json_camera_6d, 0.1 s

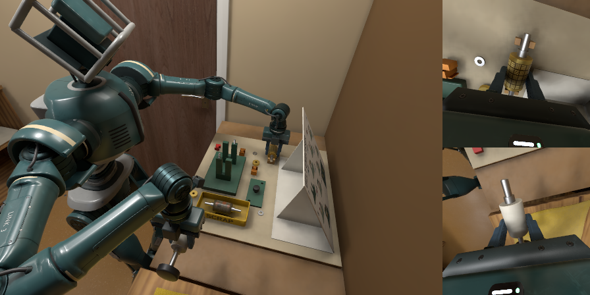R -98 229 573, -2 78 63, 96 18 -19, 39. L 233 24 1053, -2 78 62, 97 17 -19, 40. Base. Camera 715, 2 -78 -63
{"right": {"position": [-0.098, 0.229, 0.573], "rotation": [0.262, -0.602, 0.754, 0.965, 0.181, -0.192], "gripper": 0.039}, "left": {"position": [0.233, 0.024, 1.053], "rotation": [0.259, -0.600, 0.757, 0.966, 0.174, -0.192], "gripper": 0.040}, "base": [0.000, 0.000, 0.000]}

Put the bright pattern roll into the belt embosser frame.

{"right": {"position": [-0.097, 0.229, 0.573], "rotation": [0.262, -0.601, 0.755, 0.965, 0.181, -0.192], "gripper": 0.031}, "left": {"position": [0.233, 0.022, 1.052], "rotation": [0.258, -0.600, 0.757, 0.966, 0.173, -0.192], "gripper": 0.031}, "base": [0.000, 0.000, 0.000]}
